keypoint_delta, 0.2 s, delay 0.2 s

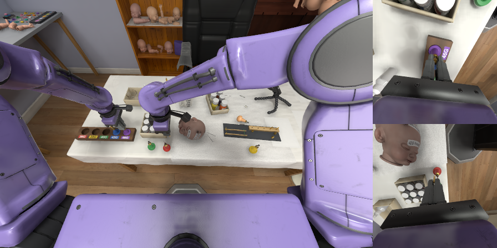R -84 467 251, 1 100 0, -1 0 -100, 4. L -339 562 335, 0 100 0, 1 0 -100, 10. Base. Head 0 58. Camera 652, 0 85 53, 100 0 0

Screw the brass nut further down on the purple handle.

R467514494497499495497499504 L501505500481500518516501479 B500500500 E500499
